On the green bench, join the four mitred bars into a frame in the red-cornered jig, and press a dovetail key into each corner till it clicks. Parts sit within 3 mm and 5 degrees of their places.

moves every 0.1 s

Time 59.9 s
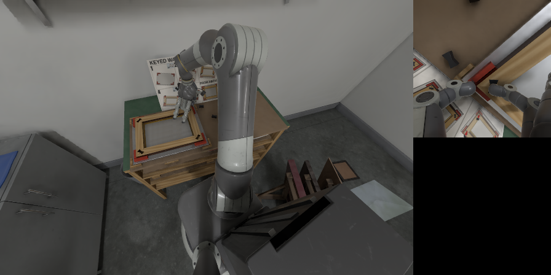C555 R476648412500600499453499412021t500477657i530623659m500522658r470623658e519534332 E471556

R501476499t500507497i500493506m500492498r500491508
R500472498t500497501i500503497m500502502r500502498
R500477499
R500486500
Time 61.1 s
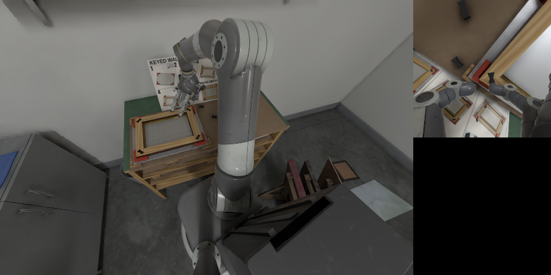C555 R479637411500600500434500425023t500476658i530624657m500522660r470625657e519530326 E471556

R517500493500537500500
R519501492500540500500
R519500492500542500500
R520500492500543500500
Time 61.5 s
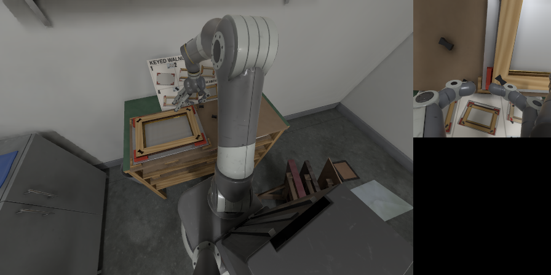C555 R486637409500600500405500470023t500476658i530624657m500522660r470625657e518528321 E471556

R520500493500543500500
R520500492500542500500
R520500492500542500500
R520500492500543500500
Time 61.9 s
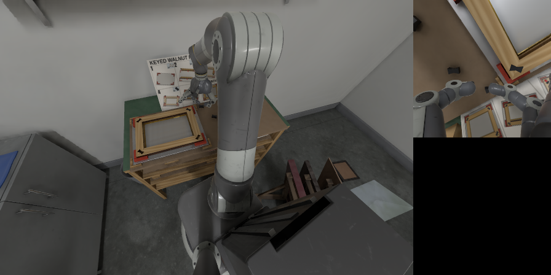C555 R496637405500600500410500543023t500476658i530624657m500522660r470625657e518525316 E471556

R520500492500543500500
R519500492500542500500
R519500492500543500500
R520500492500543500500
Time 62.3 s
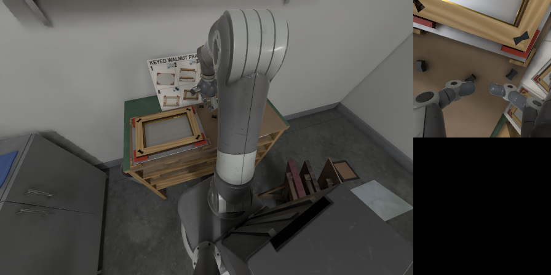C555 R504636402500600500456500590023t500476658i530624657m500522660r470625657e518524312 E471556

R520500492500542500500
R519502492500541500500
R517507494500536500500
R513517494500529500500
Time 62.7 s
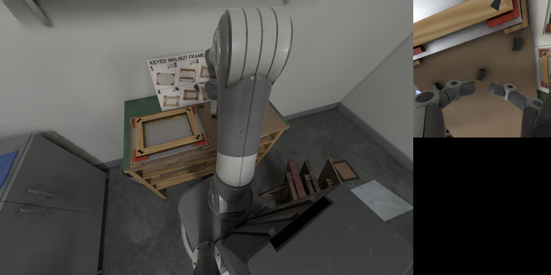C555 R512639399500600500513500599023t500476658i530624657m500522660r470625657e518523309 E471556

R509522496500519500500
R504522498500508500500
R501516499
R500508499
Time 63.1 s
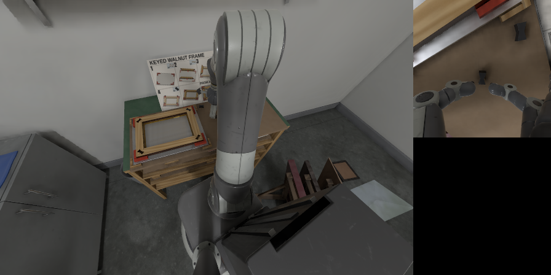C555 R513647399500600499525501597023t500476658i530624657m500522660r470625657e517524313 E471556

hold
hold
R501509499e501505512
R501517499e501507517
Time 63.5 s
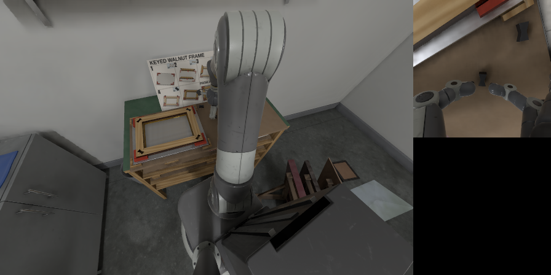C555 R513649399500600500525500597023t500476658i530624657m500522660r470625657e518524314 E471556

R502519499
R500515499501500499500
R500508499
hold
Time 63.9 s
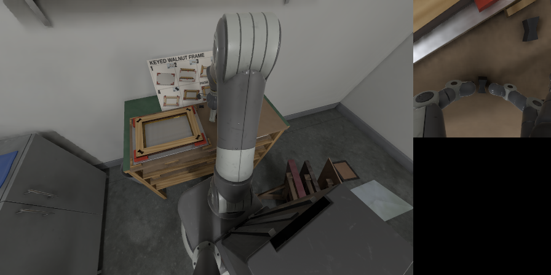C555 R513654399501600500525500597023t500476658i530624657m500522660r470625657e518526317 E471556

hold
hold
Rt500505500m500496500
Rt500506500
Rm500495500
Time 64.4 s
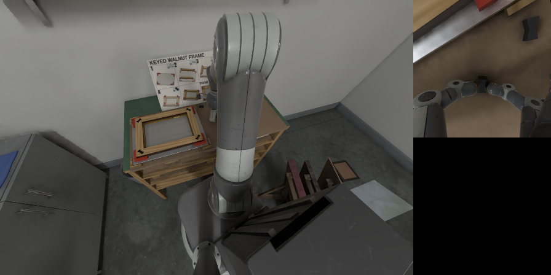C555 R513654399501600500525500597017t500479658i530624657m500519660r470625657e518526317 E471556

Rt500504500m500495500
Rm500495500
Rt500503500m500495500
Rt500503500m500495500
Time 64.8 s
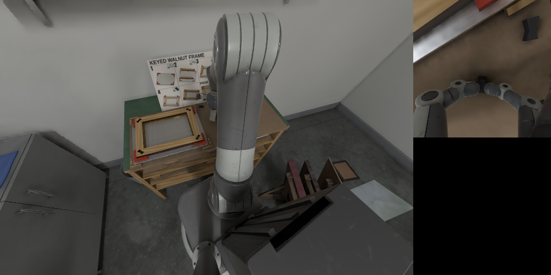C555 R513654399501600500525500597006t500483658i530624657m500513660r470625657e518526317 E471556

Rt500504500m500495500
Rt500499500m500499500
Rt500501499i500498502m500497498r500498502
Rt500503497i500494505m500494496r500493506
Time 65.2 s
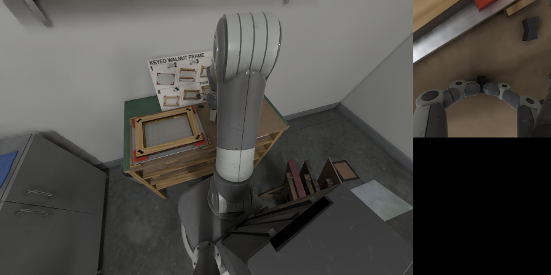C555 R513654399501600500525500597005t500483658i530624658m500512660r470624658e518526317 E471556

Ri500493506m500495497r500493506
R501499499t500504498i500492506m500494497r500492506
R501490499i500492506r500492506
R500479499i500492506r500492506
